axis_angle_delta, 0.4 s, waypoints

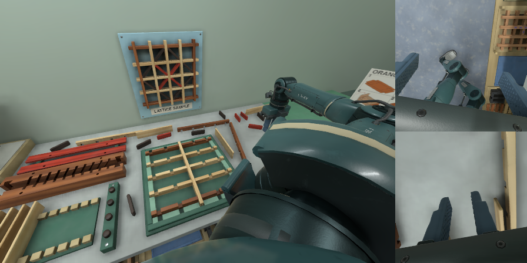R 187 -712 73, 1 1 -100, -51 -86 -2, 28. L 309 387 147, 0 0 -100, 72 -69 0, 110. Base. Head -50 38. Camera 85 -66 493, 51 -60 -62, -77 -64 0

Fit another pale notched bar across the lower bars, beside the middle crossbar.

right position: -3.4 -7.4 -1.3; rotation: 0.62 0.64 -0.45 0.4
left position: 0.0 0.0 0.0; rotation: -0.49 -0.85 0.18 0.1
base: 0.0 0.0 0.0
